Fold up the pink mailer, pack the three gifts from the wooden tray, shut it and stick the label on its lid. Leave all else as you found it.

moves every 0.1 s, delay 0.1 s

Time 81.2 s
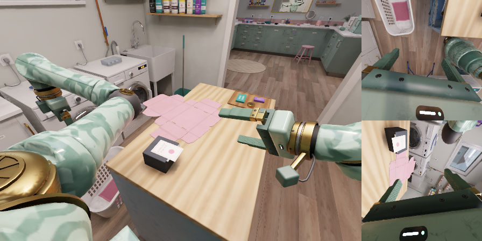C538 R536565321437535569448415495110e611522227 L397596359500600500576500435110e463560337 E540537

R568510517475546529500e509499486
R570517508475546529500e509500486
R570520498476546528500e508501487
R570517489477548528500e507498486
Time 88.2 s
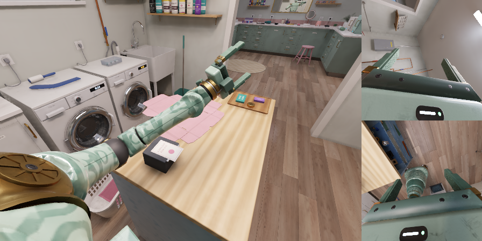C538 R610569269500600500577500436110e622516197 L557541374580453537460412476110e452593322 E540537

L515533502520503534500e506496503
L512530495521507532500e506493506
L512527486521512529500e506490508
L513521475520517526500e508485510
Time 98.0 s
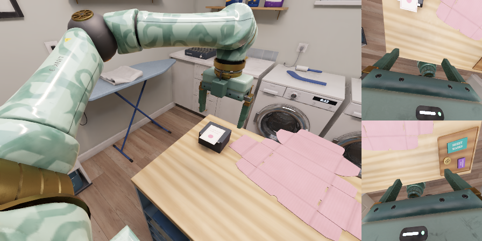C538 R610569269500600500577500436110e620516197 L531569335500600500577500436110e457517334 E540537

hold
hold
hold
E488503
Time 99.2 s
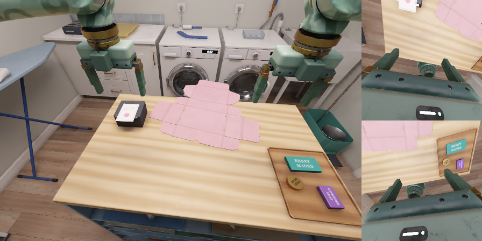C547 R561565325500600500600500495110e613512273 L459565330500600500600500494110e400513287 E504546

hold
hold
hold
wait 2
R501518505502502500460 L502518511502502500460
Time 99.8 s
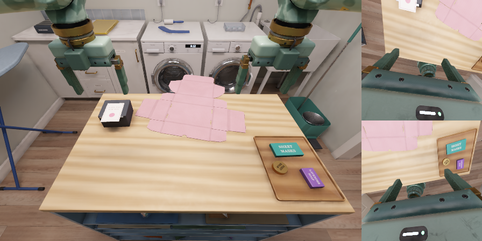C548 R555565328500600500600500501110e610512281 L452565328500600500600500501110e397512280 E500547

R502537511503503500460 L505536522503503500460
R503546515503504500460 L506544528504503500460
R503545515504504499460 L506543528504504500460
R502543513505504499460 L506543526505504499460
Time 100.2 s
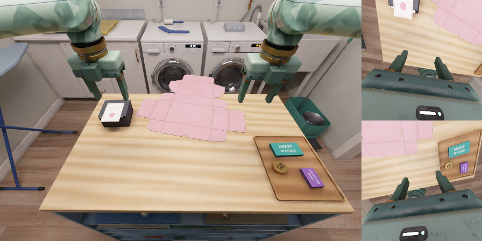C548 R555575331500600503600500498069e611519283 L454575334500600502600500498070e399520285 E500547

R502543512505504500462 L505542526505504499470
R502544513505504500500 L505543527505504500500
R502544514504504500500 L506544528505504500500
R502544514504504500500 L506543528505504499500
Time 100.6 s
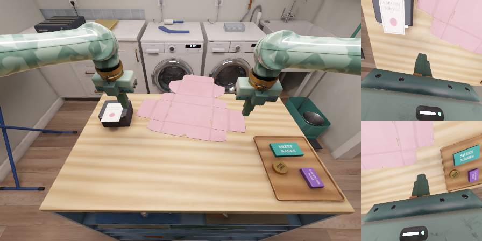C548 R556594337501600509600499492000e610529286 L456593345501600508600499492000e404532291 E500547

R502544514505504500500 L506543527505504499500
R503544514505504499500 L506543527505503500500
R503544513505504499500 L506543527505504500500
R502544513505504500500 L506544527505504500500
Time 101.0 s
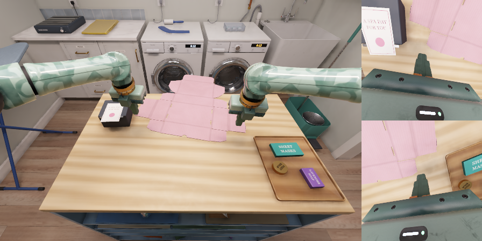C548 R557616344503599515599499485000e607540289 L459614358503599514599500486000e412545295 E500547

R502542512505504500500 L505543525505504500500
R502535508 L504538518504503500500
R501527503 L502532510
R500519501 L500524504
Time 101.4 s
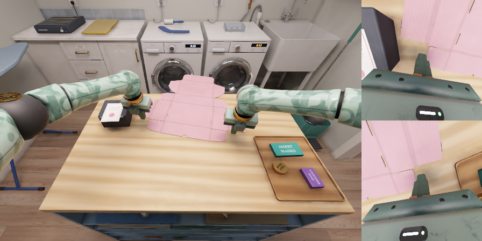C548 R558634349504598520598500480000e603551291 L461632368504598519598500480000e424558297 E500547

R500513500 L500516501
R500506500 L500508500
hold
hold
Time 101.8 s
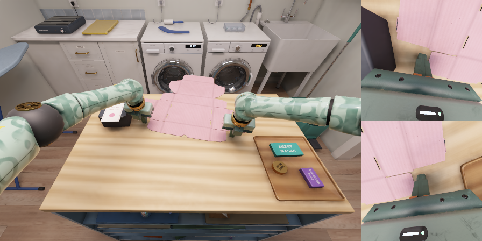C548 R558639350504598521598500480000e602554292 L461639370504598521598500480000e428562297 E500547

R492502501 L507502499
R486501502 L513501499
R485501503 L514501499
R491501502 L509501499
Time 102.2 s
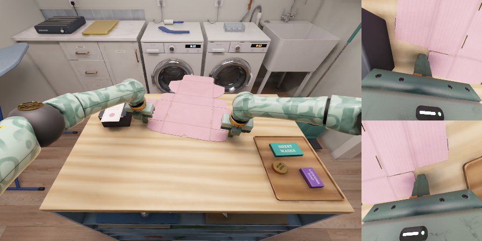C548 R556639350505598520598500480000e600554292 L463639370503598520598501480000e429562298 E500547

hold
hold
R496501492e504496499 L505501489500500498500e487495499
R497501482 L506501477500499498500
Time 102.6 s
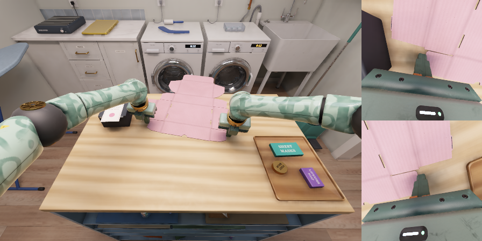C548 R554639350505598520598499480000e599554293 L464639370502598521598502480000e430562298 E500547

R497501473500498501500 L506501467
R497501468 L506501461499499498500
R497501466499498502500 L506501459499499498500
R497501466498498502500 L506501458498498498500
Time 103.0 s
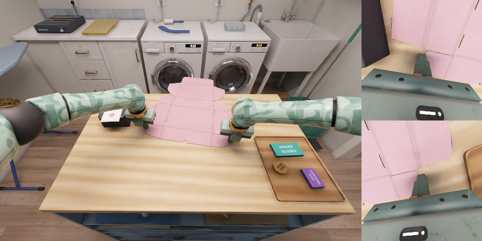C548 R555639341505597522598499481000e604552290 L464639359502597522598502482000e418559295 E500547

R496501466499497501500 L505501458
R496501465499497501500 L505501457498498498500
R495501465498497502500 L504500456498498498500e483494493
R495501466498497502500 L504500457498498498500
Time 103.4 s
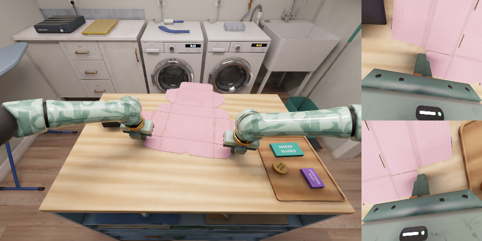C548 R555639328505597522599499484000e610552286 L464639343501597523599502485000e408557291 E500547

R494501468498497502500 L503500459498498498500
R493501469498497502500 L503500461497498498500
R493501471498497502500e503499497 L502500463497498498500
R492501474498497502500e502499498 L502500466498498498500
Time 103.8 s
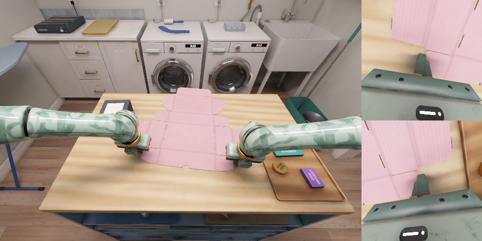C548 R555639317504597522599499488000e615552282 L463639329501597523599502488000e402555288 E500547

R491501477499497502500 L501500469499498498500
R491501479499497502500 L500500470499498498500
R490501481498497502500 L500500473498498498500
R489501483498497502500 L499500477498498498500
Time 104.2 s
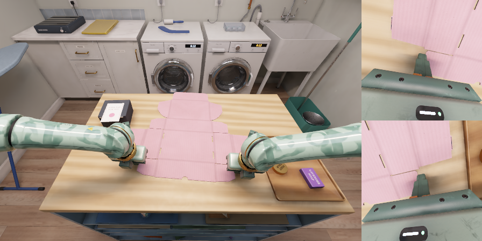C548 R554639307503597523600499492000e616552281 L461639315500597522600502492000e397555285 E500547

R489501486498497502500 L499500480499498498500
R488501489 L498500482499498498500
R488501491499498502500 L498500484499498498500
R487501494499497503500 L498500487499498498500
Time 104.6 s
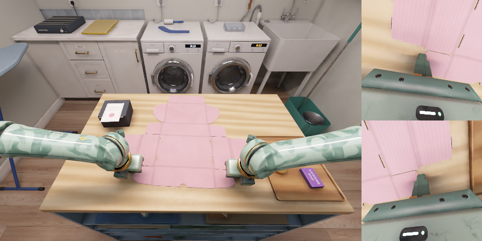C548 R552639303503598522600498495000e615553282 L459639307499598522600502496000e394556282 E500547

R487501496 L497500490499498498500
R487501497499498503500 L497500492
R487501499499498503500 L498500494499499499500
R488501500499498503500 L499500496
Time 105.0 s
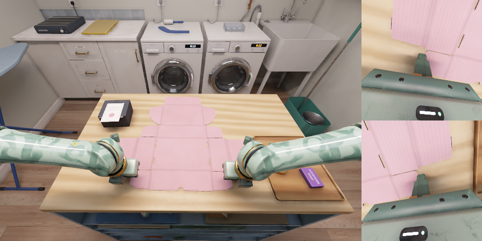C548 R549639301503598521600498498000e613554283 L456639303499598521600501499000e391556280 E500547

L500500497500499499500
hold
hold
hold
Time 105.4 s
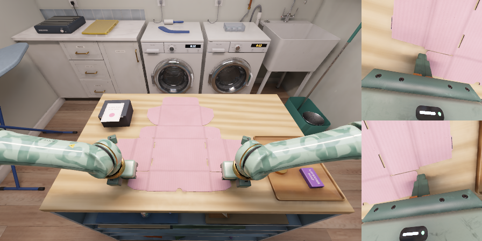C548 R548639301502598521600498500000e612554284 L455639303498598521600502500000e390556279 E500547

R493498502 L505497501
R493494502 L506493502
R492484502 L509484502
R489476500 L512476500500501497500
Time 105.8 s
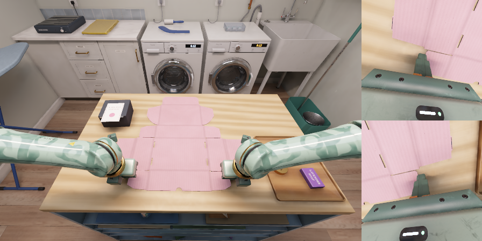C548 R548638302502598520600498500000e613553284 L455637303498598521600502500000e391555279 E500547

R484473499 L517473499
R483475499 L518476499
R500488500 L500488499e496490498
R520504500 L481504500
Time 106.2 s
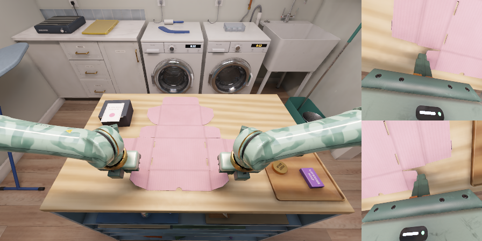C548 R544627302501598521600499500000e611547286 L460627303499598521600501499000e392550282 E500547

R519522499 L481522499
R507532499 L492533499
R495520500 L503521500
R489498501 L511499501
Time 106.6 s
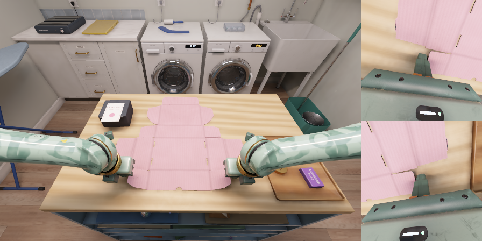C548 R549637302500598520600500500000e615552282 L454637303500598521600500499000e388553278 E500547

R485482500e488488512 L516482499
R482476499 L519476498
R476478499500500503500 L525478499499500498500
R471483500500500505500 L529483499499500495500
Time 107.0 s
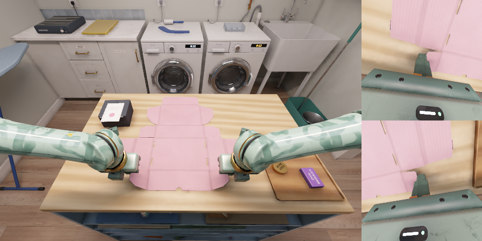C548 R543629302500598521600500500000e611548286 L460629303500598521600500500000e392551282 E500547

R469490500500500507500 L532490499500500492500
R471493501500500509500 L530493500500500491500
R473499500500500511500 L527499499500500489500
R475505500501500513500 L526504499501500487500
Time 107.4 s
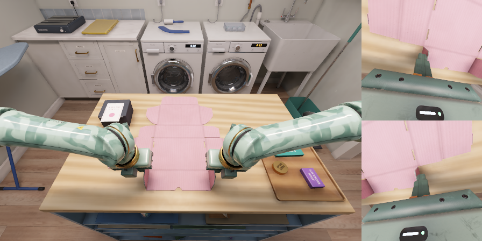C548 R531625302489597520599511500000e606548290 L473625303511597520599489500000e397551286 E500547

R477510499501500514500 L523510500501500487500
R480513499500500512500 L520513500500500488500
R484516500500500508500 L517516499500500491500
R487517500 L513517499
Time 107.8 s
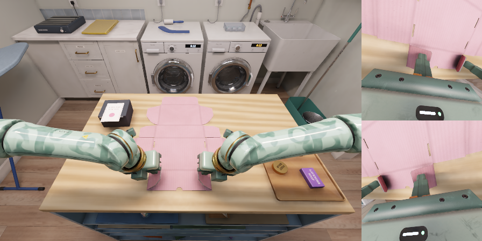C548 R521630302472594521596528499000e606555288 L483630303527594521596472500000e397558285 E500547

R491517500500500498500 L509517500500500502500
R495514499500500494500 L505514500500500506500
R498509500 L502509500500500505500
hold
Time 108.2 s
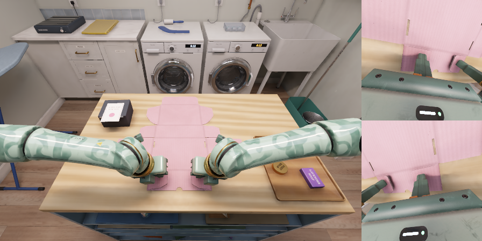C548 R518636302476595521597525499000e601561290 L486636303524595521597475500000e402563286 E500547

R504492499 L496492499500500499500
R509480499 L491479499e489483498
R515469500500500496500 L485469500500500505500
R520465500500500490500 L480466499500500511500
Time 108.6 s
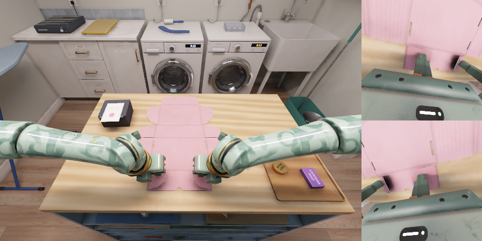C548 R520633302476595521597525499000e602558289 L484633303525595521597475500000e401560286 E500547

R523467500500500486500e497461508 L478467500500500514500
R524472503499500486500 L476472504499500514500
R527484520494500489500 L473483521494501511500
R531495540490500493500 L470495540490501507500
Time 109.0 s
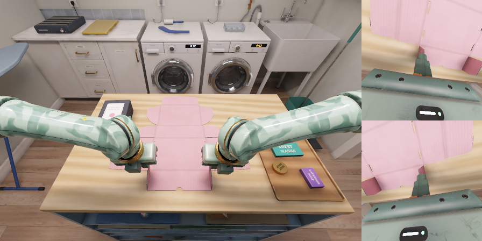C548 R530619304494598520600506500000e603544292 L474619305506598520600494499000e401547289 E500547

R530504552489500496500 L471504552489500504500
R528510555491500497500 L474510555491500503500
R524515554494500498500 L477515554494500502500
R521520553496500499500 L480519554497500501500
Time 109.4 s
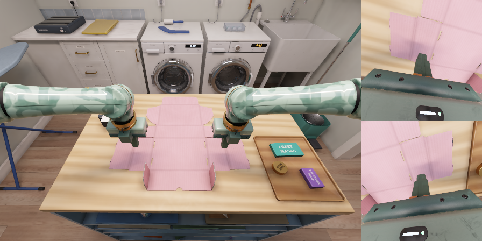C548 R542621326499600505600501499000e605542291 L462621326500600505600500500000e400545289 E500547

R520523553497499500500 L481523553497500500500
R518524551498500500500 L483525551497500500500
R514527538499500499500 L487528538
R508529522 L493529522
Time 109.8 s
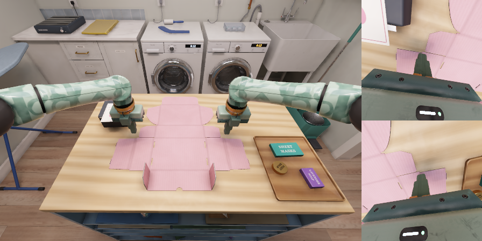C548 R550631347499600499600501499000e596550294 L454631349501600499600499500000e410552293 E500547

R503524509 L497524508
R500516502 L499516502
R499508500 L500508500
R500503500
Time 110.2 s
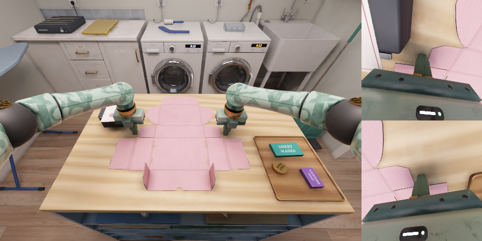C548 R551640352500600500600500500000e589558296 L453640353500600500600500499000e417559295 E500547

L501502499
hold
R499503500 L502502499
R492502502 L506502500
R486501504500499500500 L512501501499499500500
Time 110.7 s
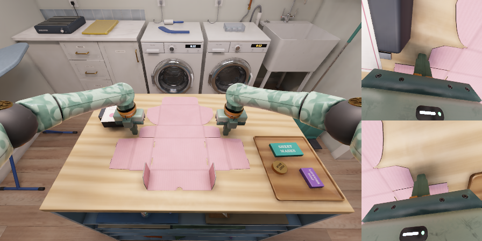C548 R551640352500600500600500500000e589558296 L453640353500600501600500500000e417560295 E500547

R486501504 L512501501
R491501502 L508501501
L505501500
hold
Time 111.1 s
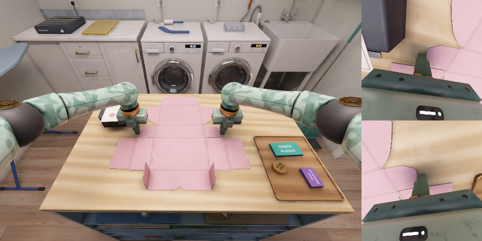C548 R548640353501600499600499500000e586558297 L456640353499600500600501500000e419560296 E500547

hold
R494498501 L505498500
R493494501 L506494501
R491485500 L508485500
R489476498 L512476499
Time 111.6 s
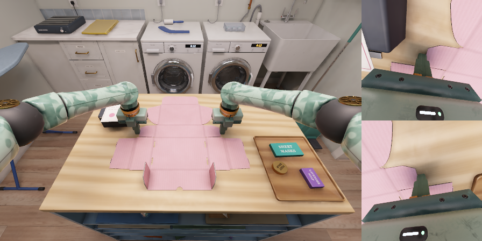C548 R548639353501600499600499500000e586558297 L456639353498600500600502501000e420559295 E500547

R483472498 L518472498
R483475499 L518475499
R499488499 L501489499
R519504500 L481505499
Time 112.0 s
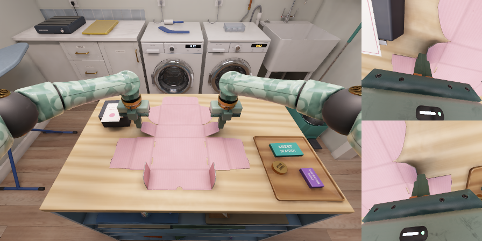C548 R545630353501600500600499501000e586552298 L459629354498600500600502501000e419554297 E500547

R520522500 L481522499
R507533499 L493532499
R495521499 L505520500
R489499500 L511499500
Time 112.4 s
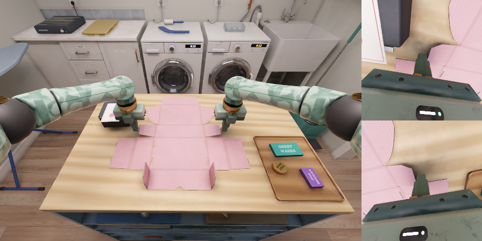C548 R549636353500600500600500501000e588557297 L454636353500600499600500500000e417558295 E500547

R485481500e495487505 L515482499e504487504
R482476498e495484505 L519476498
R475477499500500503500e493487505 L525477499500500497500
R471483499500500505500 L530483499500500495500
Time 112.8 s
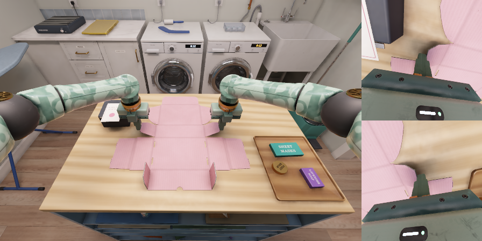C548 R544631353501600500600499500000e586553298 L459631353499600500600501500000e419555297 E500547

R468490499500500507500 L532490499500500493500
R470494500500500509500 L530494500500500491500
R472499500500500512500 L528499500500500488500
R474504500500500513500 L526504499501500487500
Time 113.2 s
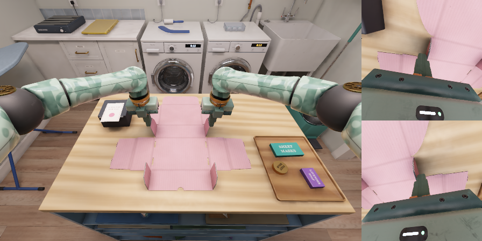C548 R533626352493600500600507501000e582552299 L470626353507600500600493500000e423553298 E500547

R477509499500500513500 L523510499501500487500
R480513500501501512500 L520514500500500488500
R483516500501501508500 L517516500500500492500
R487518499500500504500 L514517499
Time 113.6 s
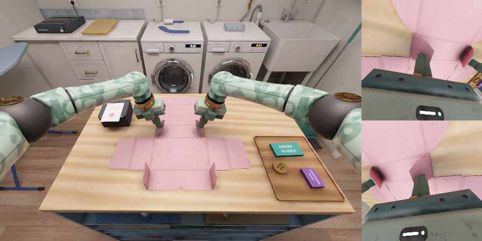C548 R522629353473596500596527500000e581558298 L482630353527596500596473500000e424559297 E500547

R491516499500499498500 L509517499500500502500
R495514500500500494500 L505514500500500506500
R497510499500500495500 L502510500500500505500
R500503499 L500503499
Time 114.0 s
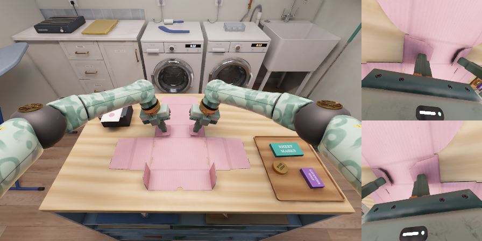C548 R517636353474596500596526500000e575562298 L487636353526597500597474500000e430563297 E500547

R504492499500500500500 L496492499500500499500
R509480499 L492480499
R516469500500500496500 L485469500500500504500
R521465499500500490500e509470504 L479465499500500511500e491470505
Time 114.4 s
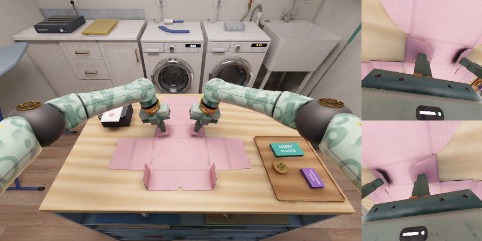C548 R519633352475597500597525500000e577560298 L485633353525597500597475500000e428561297 E500547

R523467499500500486500 L476467499500500514500
R526471497500500486500 L474471497500500514500
R539483485499500489500 L460483486500500511500
R554496473499500492500 L446496473500500508500
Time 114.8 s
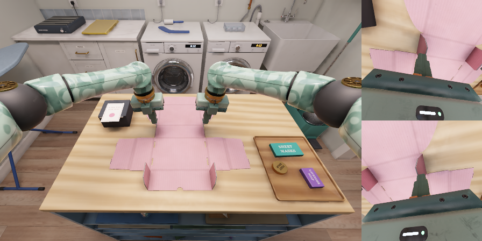C548 R529620352492600500600508500000e581548300 L475620353508600501600492500000e424550299 E500547

R560509465 L441509465
R558518463500500498500 L442518464499500502500
R556524463 L444524464
R553526466 L447526465
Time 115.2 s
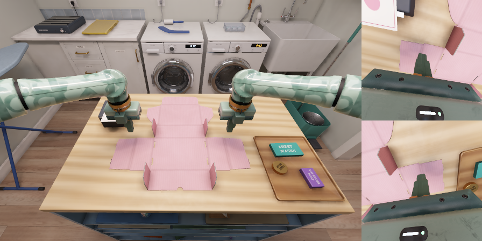C548 R553623340500600501600500500000e603546291 L452623340500600501600500500000e402548290 E500547

R543530472 L457529471
R529532480 L470532480
R515527490 L485528491
R505519497 L495519498
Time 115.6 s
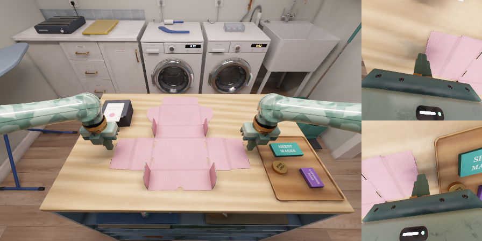C548 R571635328500600500600500500000e618552280 L433635328500600500600500500000e388553278 E500547

R501510500 L500509500
hold
hold
R494502500 L506502499
